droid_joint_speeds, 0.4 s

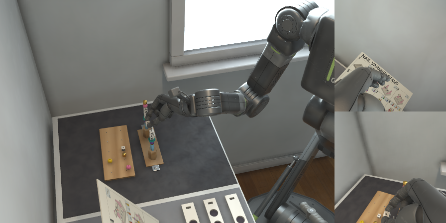R joints 6 12 1 122 -41 -105 111, 397 -425 189, 60 -30 -74, -44 -90 1, 1, tips 15 36 124, 16 59 125, 6 44 67, -10 41 59, -22 41 53. L joints 31 29 -10 105 83 -56 51, 510 106 387, -5 -98 -17, -100 5 1, 96, tips 15 12 123, 21 -106 124, 4 -106 125, -13 -107 122, -28 -104 102. Torso joints 354. Base. Camera 944 234 1088, -48 -51 -71, -73 69 0

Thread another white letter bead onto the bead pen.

[-0.02, 0.00, 0.01, 0.01, 0.00, 0.00, 0.01, 1.00, 0.000, 0.000, 0.000, 0.000, 0.000, 0.000, 0.000, 0.000, 0.000, 0.000, 0.000, 0.000, 0.000, 0.000, 0.000, 0.00, 0.00, 0.00, 0.00, 0.00, 0.00, 0.00, 0.00, 0.000, 0.000, 0.000, 0.000, 0.000, 0.000, 0.000, 0.000, 0.000, 0.000, 0.000, 0.000, 0.000, 0.000, 0.000, 0.000, 0.000, 0.000, 0.000]
